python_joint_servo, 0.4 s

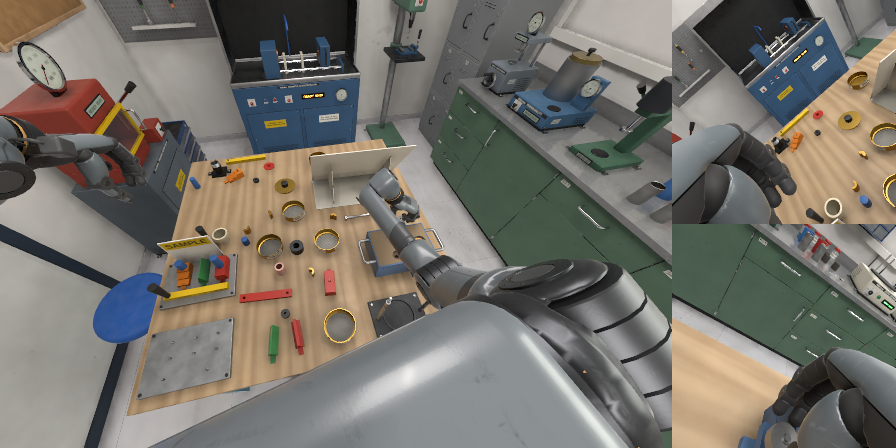R joints 19 18 -3 65 -14 -98 115, 511 -462 962, 1 1 -100, -42 -91 -1, 35, tips 17 21 123, 26 72 125, 6 73 125, -13 40 67. L joints 38 74 -21 129 67 -80 41, 548 216 1345, 1 0 -100, -97 26 -1, 26, tips 16 -25 124, 25 -68 124, 6 -68 125, -13 -40 67. Torso joints 902. Base. Head -22 54. Camera 119 -27 1647, 54 -22 -81, -38 -92 0
right.servo_j([0.324, 0.310, -0.048, 1.134, -0.247, -1.717, 2.000])
right.gripper.move(0.035)
right.move_thumb(0.017, 0.021, 0.123)
right.move_index(0.026, 0.072, 0.125)
right.move_middle(0.006, 0.073, 0.125)
right.move_ring(-0.013, 0.040, 0.067)
left.servo_j([0.662, 1.293, -0.371, 2.250, 1.172, -1.389, 0.722])
left.gripper.move(0.026)
left.move_thumb(0.016, -0.025, 0.124)
left.move_index(0.025, -0.068, 0.124)
left.move_middle(0.006, -0.068, 0.125)
left.move_ring(-0.013, -0.040, 0.067)
torso.move(0.902)
base.move(0.000, 0.000, 0.000)
head.move(-0.390, 0.944)

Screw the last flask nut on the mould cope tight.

right.servo_j([0.021, 0.494, -0.186, 1.504, -0.146, -1.306, 1.450])
right.move_index(0.025, 0.072, 0.125)
right.move_ring(-0.013, 0.041, 0.067)
left.servo_j([0.665, 1.290, -0.374, 2.245, 1.171, -1.389, 0.720])
left.move_thumb(0.017, -0.025, 0.124)
base.move(0.000, 0.000, -0.001)
